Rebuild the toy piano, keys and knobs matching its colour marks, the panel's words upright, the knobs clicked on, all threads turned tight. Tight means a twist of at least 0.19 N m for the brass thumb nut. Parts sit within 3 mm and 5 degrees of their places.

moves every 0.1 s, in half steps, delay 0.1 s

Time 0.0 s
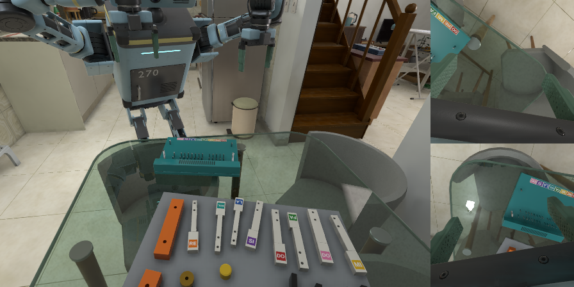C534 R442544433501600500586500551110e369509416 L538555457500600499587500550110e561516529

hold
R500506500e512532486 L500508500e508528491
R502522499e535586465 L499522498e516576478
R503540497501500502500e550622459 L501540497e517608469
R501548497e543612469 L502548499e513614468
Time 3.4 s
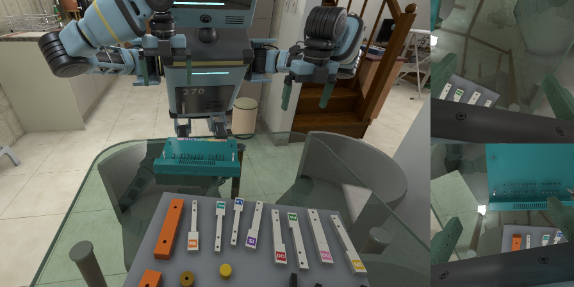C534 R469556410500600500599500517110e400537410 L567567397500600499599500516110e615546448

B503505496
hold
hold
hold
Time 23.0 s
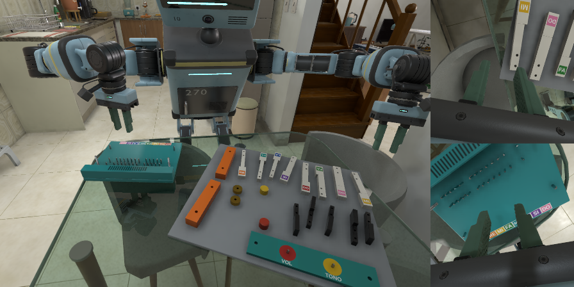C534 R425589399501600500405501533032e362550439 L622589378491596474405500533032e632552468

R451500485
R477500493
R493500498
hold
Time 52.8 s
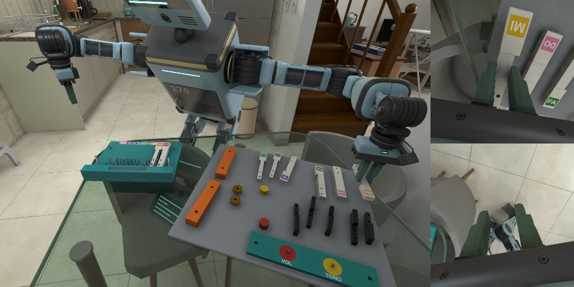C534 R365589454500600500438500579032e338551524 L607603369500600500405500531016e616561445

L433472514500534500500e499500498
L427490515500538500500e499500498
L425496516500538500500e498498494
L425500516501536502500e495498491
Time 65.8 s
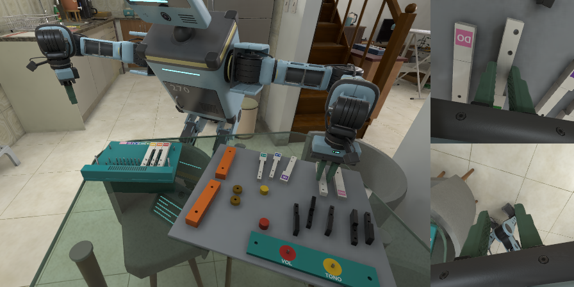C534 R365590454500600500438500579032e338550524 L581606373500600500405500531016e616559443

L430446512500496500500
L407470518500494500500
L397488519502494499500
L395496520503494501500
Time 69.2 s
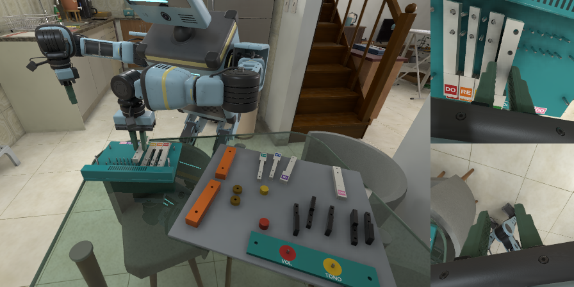C534 R365590454500600500438500579032e338551524 L441608402498600500400498501016e518551387

L502512499500500500500
L500512500
L500512500
L500514500
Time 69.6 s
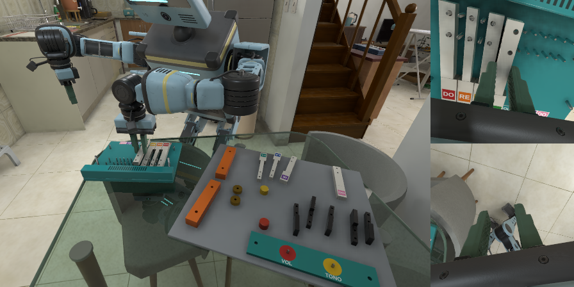C534 R365590454500600500438500579032e338551524 L441611402498600501400498502016e518553387

L500512500
L500506500
hold
hold
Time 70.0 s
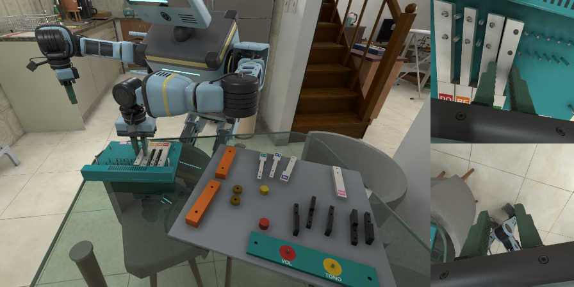C534 R365590454500600500438500579032e338551524 L441613402498600501400498502016e518554387

L500500500500500500510
L500500500500500500504
hold
hold
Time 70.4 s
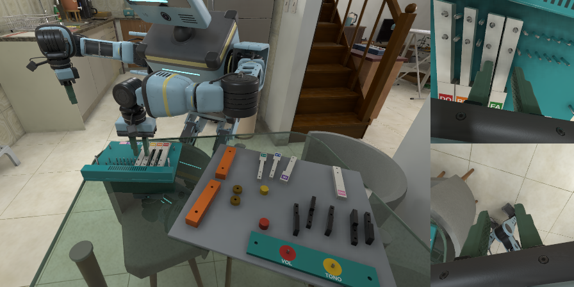C534 R365590454500600500438500579032e338551524 L441613402498600501400498502020e518554387

L500498500
L500482500
L504464501
L531456498500502500500
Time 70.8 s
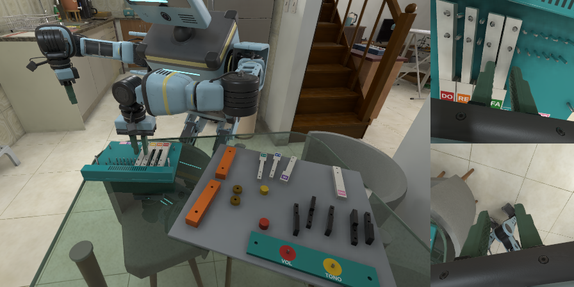C534 R365590454500600500438500579032e338551524 L442609402498600501400498502020e519552387

L559460493500504500506
L585472489500506500500
L600488490499508498500
L604496491499510498500e604494502
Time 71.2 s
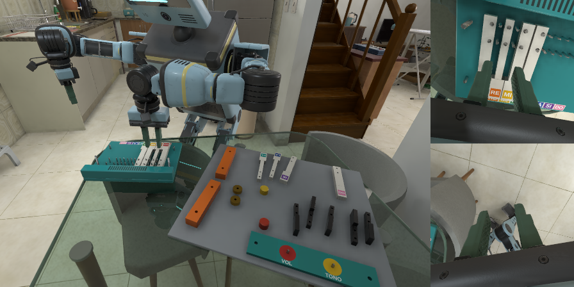C534 R365590454500600500438500579032e338551524 L459603400498600500400498506026e536549385

L606498489502510499500
L606500489502508499500
L606502490501508497500
L606500490499508498500
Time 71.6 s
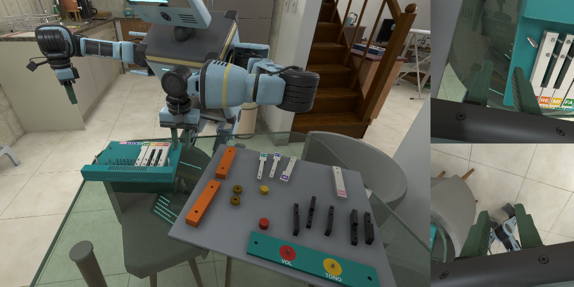C534 R365590454500600500438500579032e338551524 L485603397499600500401499514026e560550389

L606500489499508498500
L606500489500508500500e601506551
L604500489502508499500e601504559
L604500491501508497500
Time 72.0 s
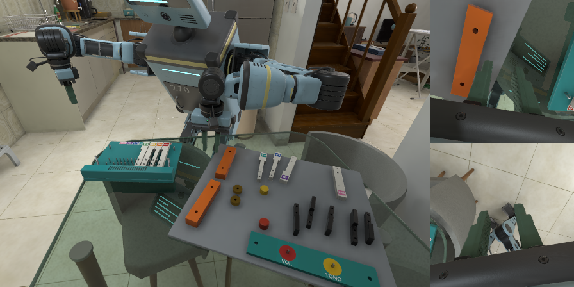C534 R365590454500600500438500579032e338551524 L508603394499600500402499520026e583552400

L604500491499508498500
L602502490499508498500
L597506489499508498500
L589514490500506500500
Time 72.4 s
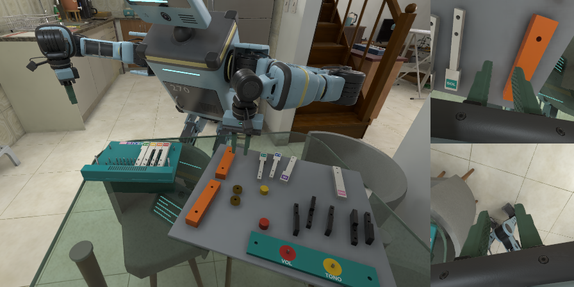C534 R365590454500600500438500579032e338551524 L528604392500600500403500525026e601555416

L579520491500506500500
L553526495
L528530497
L510520499
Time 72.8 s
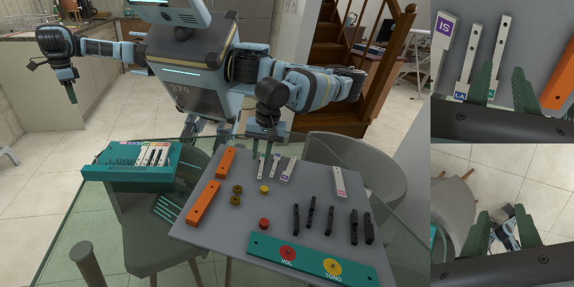C534 R365590454500600500438500579032e338551524 L541610391500600500404500528026e609558427

hold
L500500500
hold
L500502500
L502514499502502499500
L502526499
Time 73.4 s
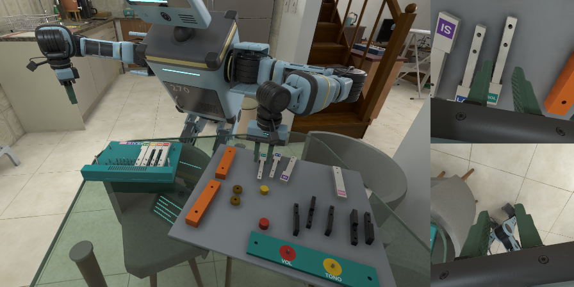C534 R365590454500600500438500579032e338551524 L541610391500600500404500528026e609558427

L502528499
L503526501
L501516502
hold
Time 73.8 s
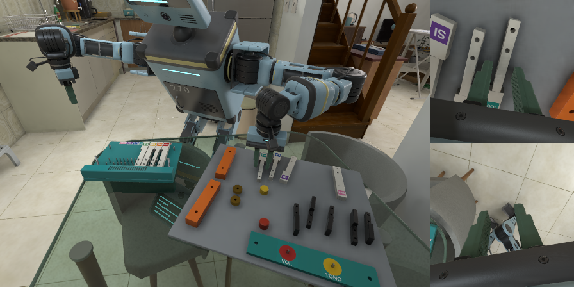C534 R365590454500600500438500579032e338551524 L541616391500600501404500529026e609558427

hold
L500498500498500501482
hold
L500500500500500500500
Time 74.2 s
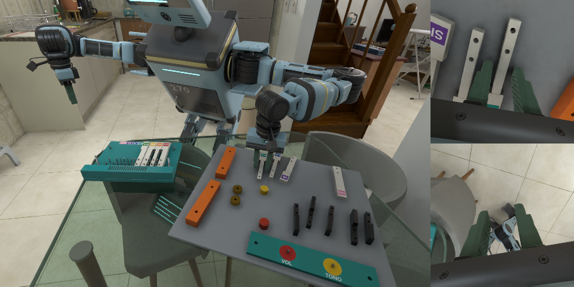C534 R365590454500600500438500579032e338551524 L541616391500600500404500528011e609558428

hold
hold
L500500500500500500496
L500500500500500500504
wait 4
L500482500
L497462499
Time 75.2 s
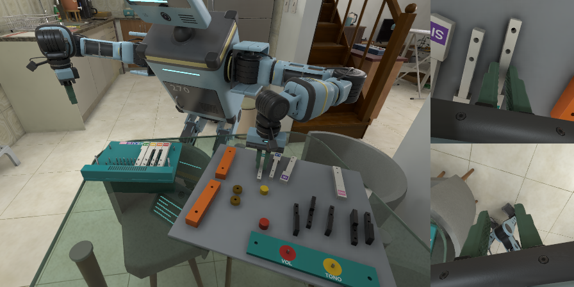C534 R365590454500600500438500579032e338551524 L541613391500600500404500528011e609558428

L483442499500498500500
L463434504
L435448507502496499500
L408470509500492500500e442478418
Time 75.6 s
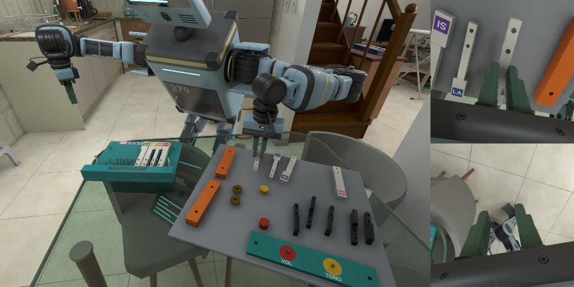C534 R365589454500600500438500579032e338551524 L530602392500600500403500526011e604556420

L396486509500492500500e430472414
L396494509500492500500
L396500509500492500500
L394500510500492500500
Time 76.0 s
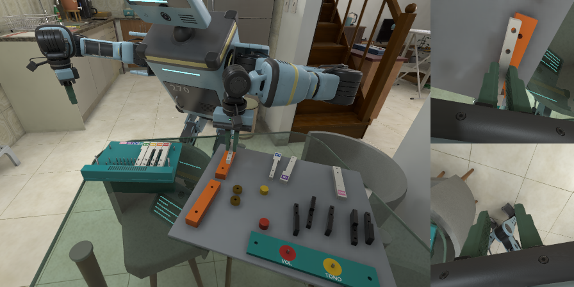C534 R365590454500600500438500579032e338551524 L507601394500600500402500520011e587551402

L394500510500492500500
L396500511499492503500e404484449
L396500511499492503500
L396500509498492501500
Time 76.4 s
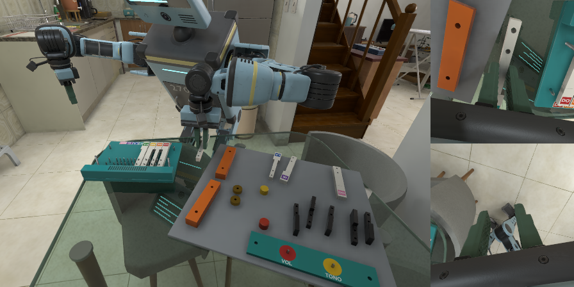C534 R365590454500600500438500579032e338551524 L484601397500600500401500514011e564548390

L394500510500494500500
L394500510501494502500
L396500511499492503500e398488489
L398500510498492501500
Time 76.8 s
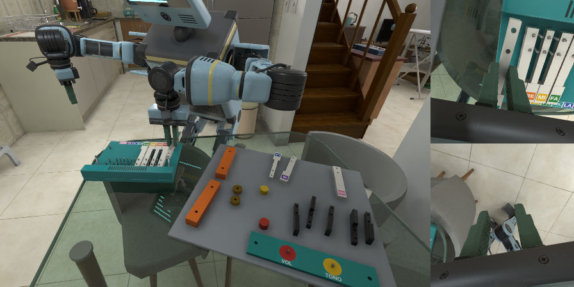C534 R365589454500600500438500579032e338551524 L461601399500600500400500508011e540547386

L398502510500492500500
L402506509500492500500
L412514508499494503500
L424522506499494503500
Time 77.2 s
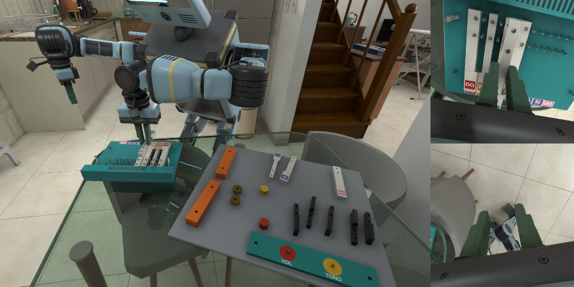C534 R365590454500600500438500579032e338551524 L442602401500600500400500503011e518547387

L449528504
L471530501
L490520501
hold
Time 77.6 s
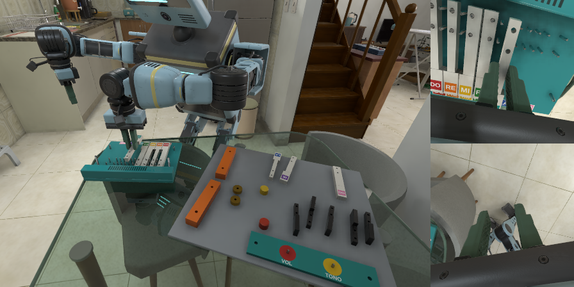C534 R365590454500600500438500579032e338551524 L434608402500600500400500501011e511551389

hold
hold
L500504500500498500500
L500510500501498502500
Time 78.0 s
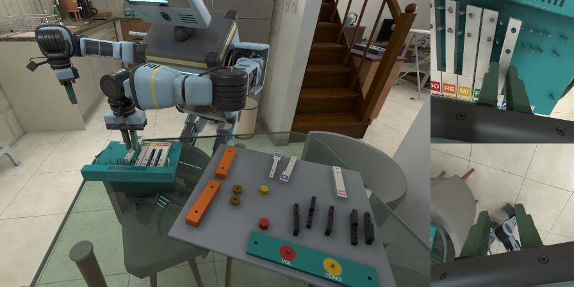C534 R365590454500600500438500579032e338551524 L435608402499600500400499501011e511551389

L502512499
L502512499
L500512500
L500514500
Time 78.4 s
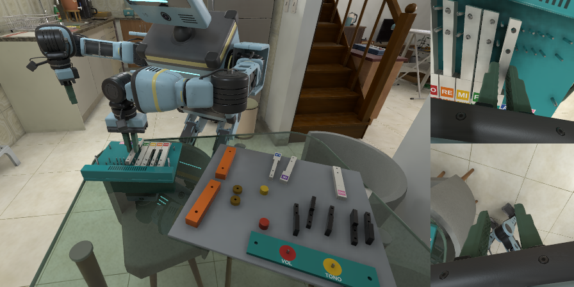C534 R365590454500600500438500579032e338551524 L435611402499600500400499501011e512552389

L500514500
L500512500
L500506500
hold
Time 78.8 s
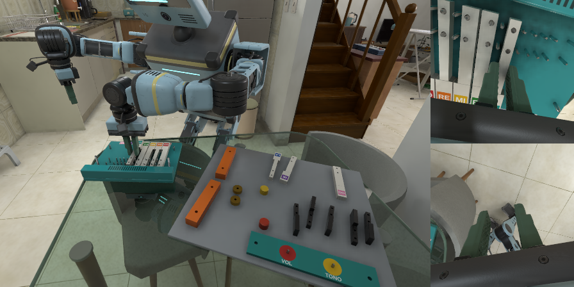C534 R365590454500600500438500579032e338551524 L435613402499600500400499501011e512554389

hold
L500500500500500500510
L500500500500500500504
hold
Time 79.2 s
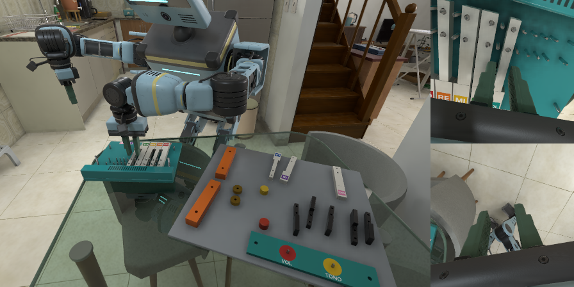C534 R365590454500600500438500579032e338551524 L435613402499600500400499501018e512554389

hold
L500490500
L500470500
L518458498
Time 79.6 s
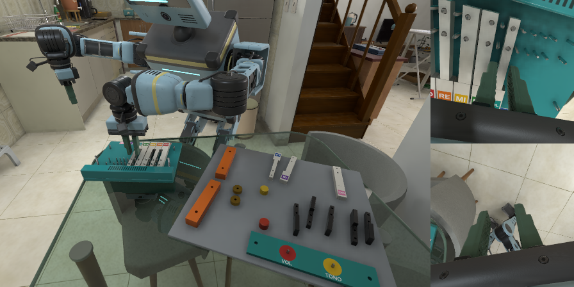C534 R365590454500600500438500579032e338551524 L435610402499600500400499501015e512552389

L551458496500504500500
L580468495500508500511e577480485
L599482493502510499500e599482487
L609494492502510499500e609492492
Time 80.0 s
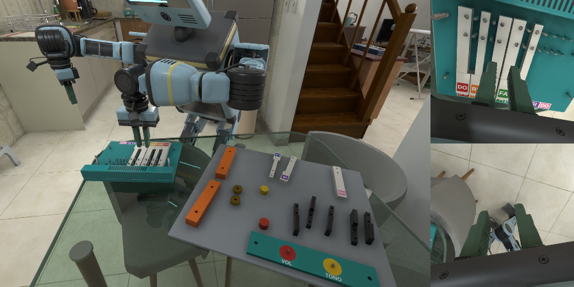C534 R365590454500600500438500579032e338551524 L453603400498600500400498506026e527548386

L611498493500510500500e609504498
Re500496500 L611500493501512497500e607508505
L611500493501512497500e610506515
L611500491500510500500e611506525
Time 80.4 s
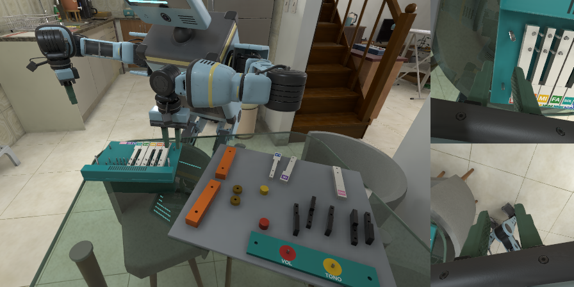C534 R365589453500600500438500579032e338550525 L475603399498600500401498514026e552549387

L611502493501510497500e609510532
L609500494501510497500e612510541
L609500492500510500500e610510552
L611500491500512500500e605510563
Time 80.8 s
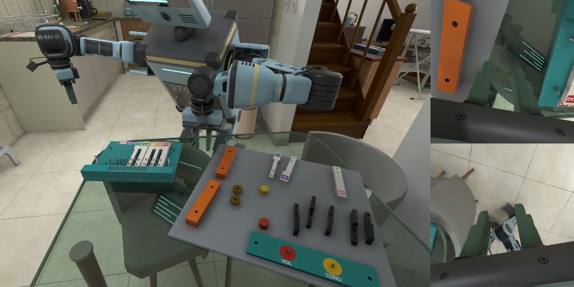C534 R365590454500600500438500579032e338550525 L499603397499600500402499521026e577551396

L611500493501512497500
L609500492501510497500
L609500492499510498500
L609500492500510500500
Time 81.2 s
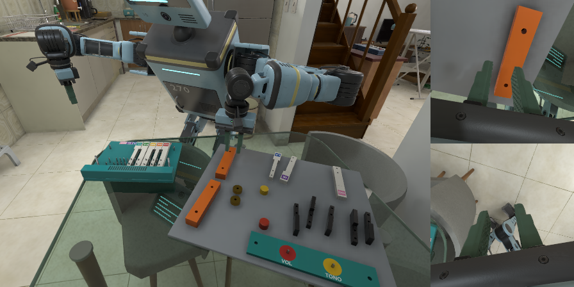C534 R365590454500600500438500579032e338550525 L527603394499600500405499531026e599554413

L607504492500510500500
L599510493499510498500
L590514494499510498500
L572522493
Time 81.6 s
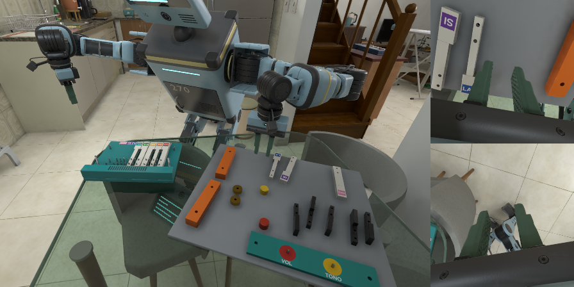C534 R365590454500600500438500579032e338550525 L546605393500600500407500537026e612558433

L545532496500504500500
L521528499
hold
L500502500
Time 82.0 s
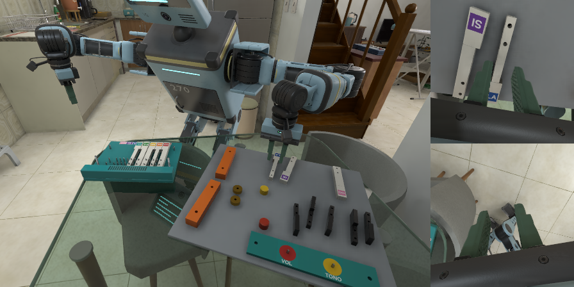C534 R365590454500600500438500579032e338550525 L552610392500600500408500539026e614558438

hold
hold
L502514499
L502528499e502506499
L502530499e501506497
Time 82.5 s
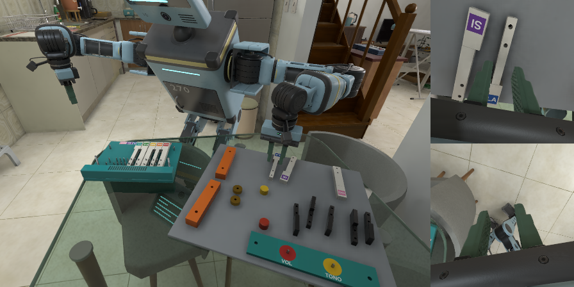C534 R365590454500600500438500579032e338550524 L552613392500600500408500538026e614559438

L502524499e501504497
L502514499e500500500
L500506500e499500498
Le499500498
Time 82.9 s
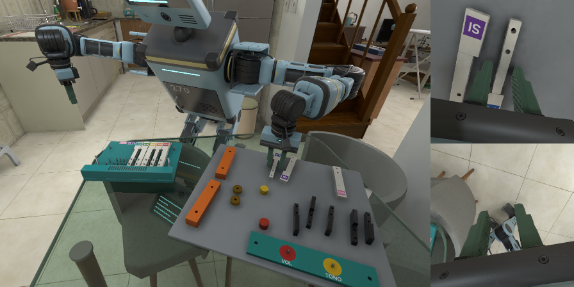C534 R365590454500600500438500579032e338550524 L552616392500600500408500538026e614559439

hold
L500500500500500500482
hold
hold
hold
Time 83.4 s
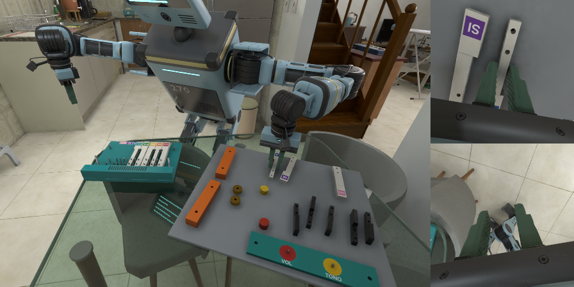C534 R365590454500600500438500579032e338550524 L552616392500600500408500538011e614559438

hold
L500500500500500500496
L500500500500500500504
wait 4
L500480500
L497460499
L481440500500498500500
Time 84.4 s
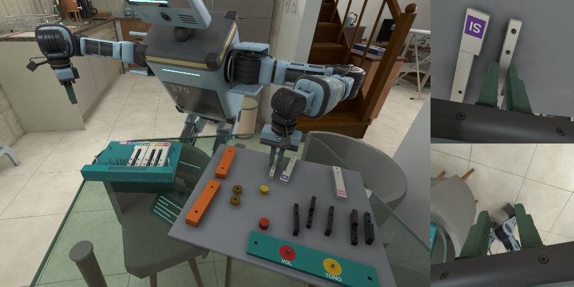C534 R365590454500600500438500579032e338550524 L552612392500600500408500538011e614559438

L457432504500496500500
L428448505502494499500
L405470506502492499500
Re502500499 L392488506499490498500e439480404
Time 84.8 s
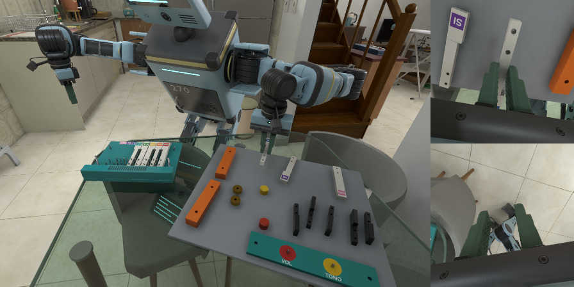C534 R365590454500600500438500579032e338550524 L538601393500600500406500534011e607557425

L389496507500490500500
L391500508500490500500
L391502508500490500500
L391500506499490503500e408472425
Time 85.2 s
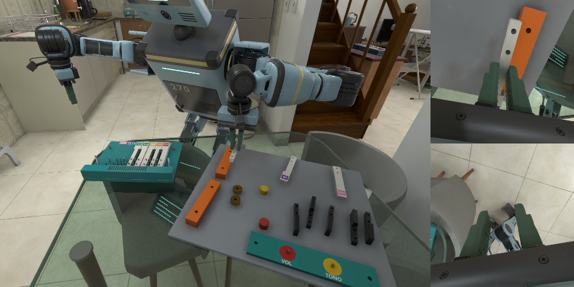C534 R365590454500600500438500579032e338550524 L513601395501600500404501527011e589554404

L391500506499490503500
L391498508498490501500
L391500508500490500500
L391500506500490500500e391490458
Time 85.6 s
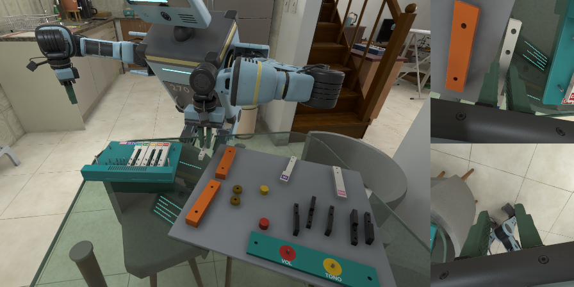C534 R365590454500600500438500579032e338551524 L489601397501600500402501519011e566549391

L391500506501490502500e389488469
L392500506499490503500e392488479
L393500508498490501500
L391500508498490501500
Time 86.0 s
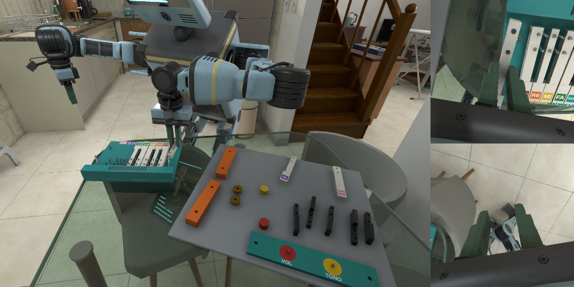C534 R365590454500600500438500579032e338551524 L465601399500600500401500512011e541547386

L391500506499490503500
L394502505501490502500
L399504506500492500500
L408512507498492501500
